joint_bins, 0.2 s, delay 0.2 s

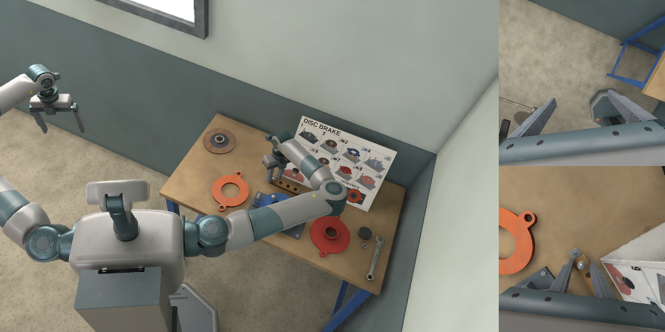R joints 95 77 -104 104 -91 80 6, 509 -533 28, -1 0 -100, 35 -94 0, 40. L joints 118 50 -103 97 -71 96 -133, 595 323 270, 0 0 -100, 0 -100 0, 128. Torso joints 671. Base. Camera -464 -218 1442, 59 -12 -80, -8 -99 8

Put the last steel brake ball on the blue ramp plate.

128 128 128 129 126 127 129 35 128 128 128 128 128 128 128 255 128 128 128 128
